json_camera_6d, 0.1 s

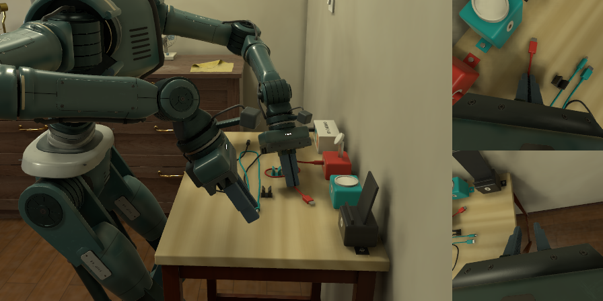R 37 90 737, 54 78 32, 0 38 -93, 26. L 152 71 1084, 18 98 -8, -94 14 -32, 3. Base. Camera 496, -2 -93 -38
{"right": {"position": [0.037, 0.090, 0.737], "rotation": [0.845, -0.496, -0.201, 0.002, 0.377, -0.926], "gripper": 0.026}, "left": {"position": [0.152, 0.071, 1.084], "rotation": [0.297, -0.134, -0.945, -0.938, 0.143, -0.315], "gripper": 0.003}, "base": [0.000, 0.000, 0.000]}

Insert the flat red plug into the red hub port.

{"right": {"position": [0.037, 0.090, 0.737], "rotation": [0.845, -0.496, -0.201, 0.002, 0.377, -0.926], "gripper": 0.026}, "left": {"position": [0.152, 0.072, 1.085], "rotation": [0.298, -0.134, -0.945, -0.938, 0.143, -0.316], "gripper": 0.000}, "base": [0.000, 0.000, 0.000]}
